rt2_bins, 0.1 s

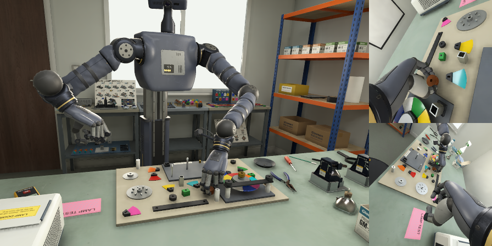R 401 -413 186, 0 0 -100, 34 94 0, 13, tips 17 28 106, 17 67 108, 6 44 74, -10 40 66, -21 39 60. L 551 -55 26, 0 0 -100, -58 81 0, 26, tips 16 -25 124, 24 -66 125, 6 -67 125, -10 -40 60, -21 -39 54. Base. Camera 1148 -489 444, -85 47 -24, 47 88 3

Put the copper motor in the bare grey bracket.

0 128 128 128 128 128 128 221 128 128 128 128 128 128 128 128 128 128 128 128 128 128 128 128 128 128 128 128 128 225 128 128 128 128 128 128 128 128 128 128 128 127 128 128 127 128 128 128
